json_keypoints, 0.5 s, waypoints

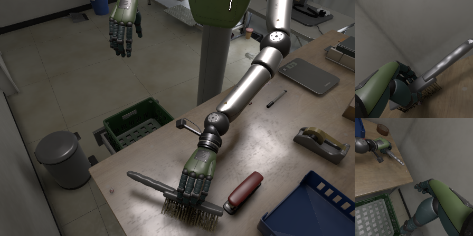R 548 -158 1154, 0 0 -100, 99 11 0, 96, tips 15 -12 123, 21 106 124, 4 106 125, -13 107 122, -28 104 102. L 880 141 944, 64 -1 -77, -77 5 -64, 30, tips 15 -23 124, 21 -68 125, 4 -68 125, -12 -67 122, -28 -65 109. Camera 1133 217 1551, -62 -24 -74, -36 93 0
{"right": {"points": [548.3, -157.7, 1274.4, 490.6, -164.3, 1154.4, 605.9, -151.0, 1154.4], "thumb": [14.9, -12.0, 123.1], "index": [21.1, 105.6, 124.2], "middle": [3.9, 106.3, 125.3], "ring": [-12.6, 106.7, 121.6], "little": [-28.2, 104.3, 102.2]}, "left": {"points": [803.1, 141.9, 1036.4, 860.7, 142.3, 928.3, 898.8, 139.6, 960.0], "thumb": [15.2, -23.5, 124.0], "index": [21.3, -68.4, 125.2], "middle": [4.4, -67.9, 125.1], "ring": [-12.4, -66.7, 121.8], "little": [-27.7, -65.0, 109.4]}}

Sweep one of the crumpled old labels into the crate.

{"right": {"points": [548.2, -157.8, 1274.4, 490.5, -164.4, 1154.4, 605.8, -151.1, 1154.4]}, "left": {"points": [735.9, 105.4, 1039.0, 785.8, 118.9, 929.3, 814.6, 124.2, 948.7], "thumb": [16.2, -62.7, 108.0], "index": [20.3, -45.2, 117.1], "middle": [4.9, -56.4, 121.0], "ring": [-12.5, -60.0, 120.1]}}
